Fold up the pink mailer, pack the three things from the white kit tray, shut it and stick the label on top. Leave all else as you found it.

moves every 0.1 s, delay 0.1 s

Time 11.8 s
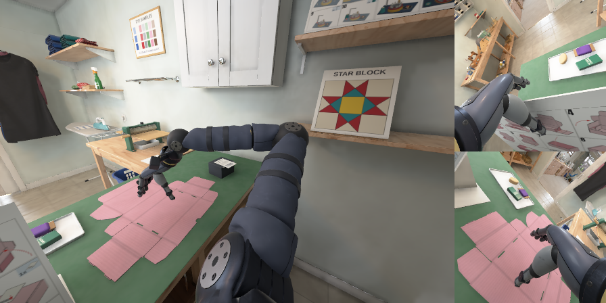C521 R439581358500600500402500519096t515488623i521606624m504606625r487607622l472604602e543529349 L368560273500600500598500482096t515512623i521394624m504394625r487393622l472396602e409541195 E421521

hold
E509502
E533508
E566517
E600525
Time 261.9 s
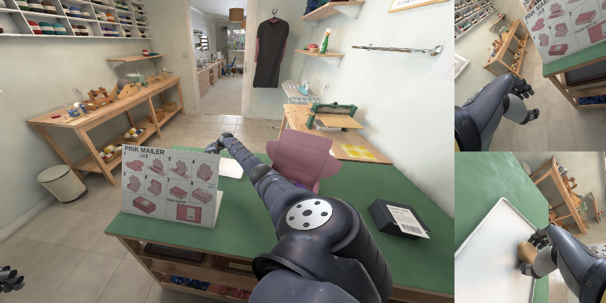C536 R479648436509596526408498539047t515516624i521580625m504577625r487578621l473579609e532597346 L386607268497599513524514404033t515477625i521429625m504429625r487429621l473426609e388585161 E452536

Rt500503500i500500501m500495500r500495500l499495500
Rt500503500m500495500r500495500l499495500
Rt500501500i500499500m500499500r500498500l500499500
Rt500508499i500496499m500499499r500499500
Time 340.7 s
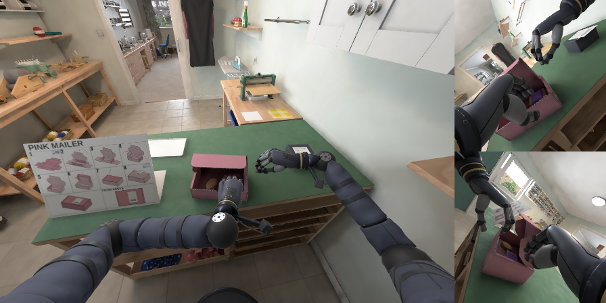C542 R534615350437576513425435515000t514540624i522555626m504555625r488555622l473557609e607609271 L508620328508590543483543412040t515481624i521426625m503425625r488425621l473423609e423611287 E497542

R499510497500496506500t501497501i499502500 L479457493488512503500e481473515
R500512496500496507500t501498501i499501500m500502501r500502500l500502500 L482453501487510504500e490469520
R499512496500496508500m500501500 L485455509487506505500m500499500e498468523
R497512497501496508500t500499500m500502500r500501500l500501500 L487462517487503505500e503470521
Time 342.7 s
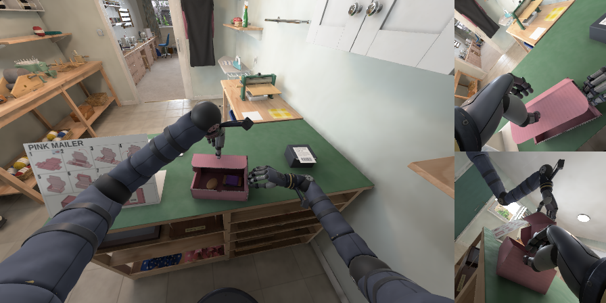C542 R526631346415552507449414506012t515533625i521560625m504560625r488560622l473563609e592622268 L493593357500600500494500400045t515483624i521423625m504423625r488423621l473421609e426583306 E497542

R500501500 L500502498
R500503500 L501505496
R500504500 L500507496
R500504500 L500506497
R499505500 L500506498
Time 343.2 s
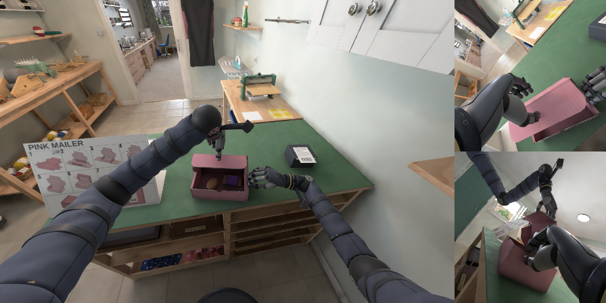C542 R526632346415552507449414506012t515533625i521560625m504560625r488560622l473563609e592622268 L494595356500600500494500400045t515483624i521423625m504423625r488423621l473421609e425585306 E497542

R499505500 L500506499
R499507500 L500506500
R498508500i500500501 L500505501
Rm500496499
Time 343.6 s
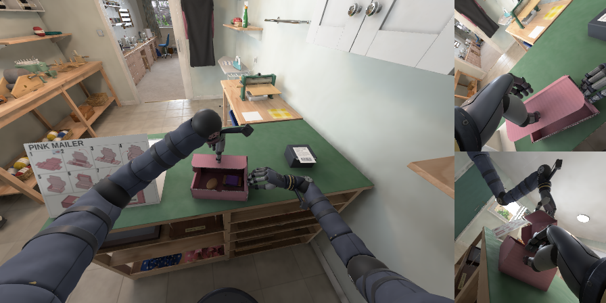C542 R526633347414551507449414506014t515533625i521561625m504564626r488560622l473563609e591622269 L494597356500600500494500400046t515484624i521423625m504423625r488423621l473421609e425586305 E497542

R497507500i501499500m500494499 L499502501
Ri501498500m500493498
R496506500499500499500m500492498 Lt501500500
Ri500497499m500491497
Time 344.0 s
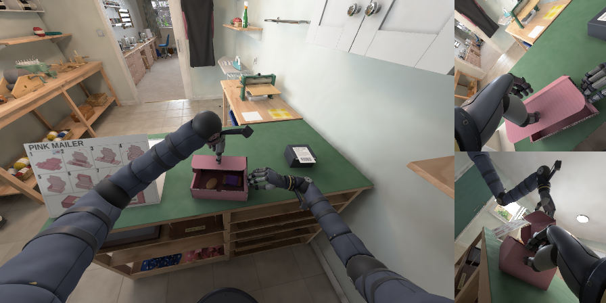C542 R526633347414550508450414506014t515533625i521561626m504564627r488560622l473563609e591622269 L494598356500600500494500400046t515484624i521423625m504423625r488423621l473421609e425587305 E497542

Rm500490497
R497507500m501490496 L499501502
Rm501489496 L498501503
hold
R497507500i500497500m500488496
hold
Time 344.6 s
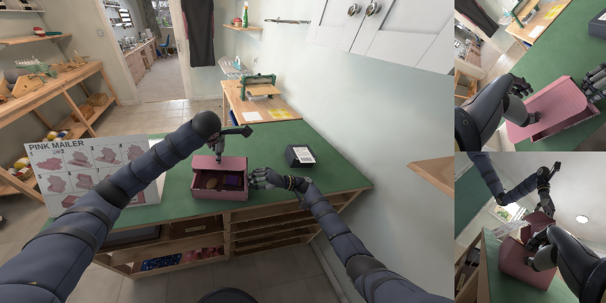C542 R526633347414550508450413506014t515533625i521561625m504564626r488560622l473563609e591622269 L493598356500600500494500400046t516484624i521423625m504423625r488423621l473421609e425587305 E497542

Rm500487495 Lt499499500
Ri500498499 L499506497
Rm501487494 L499515491
Rm501486494 L499523488t499502500i500498500m500498500r500498500l500497500
L499527490499500500500
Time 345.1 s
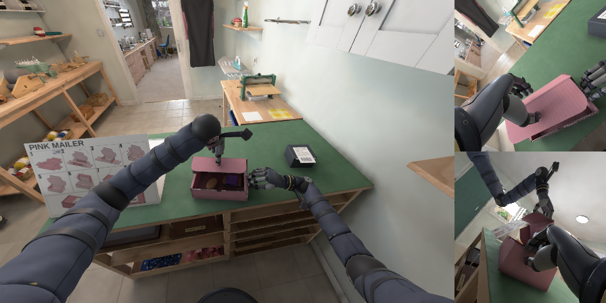C542 R526633347414550508450413505013t515533625i521560625m504563626r488560622l473563609e590622269 L493602354500600500494500400046t515484624i521423625m504423625r488422621l473421609e423590303 E497542

Rm500486494 L499526494r500498500l500498500e493511492
L499522495501500500500t500501500
Ri499499500m500485494 L499517496507500500500t500496500i500501500m500501500r500505500l500506500
Rm501485493 L500514496513500499500t500490499i500504500m500502500r500506500
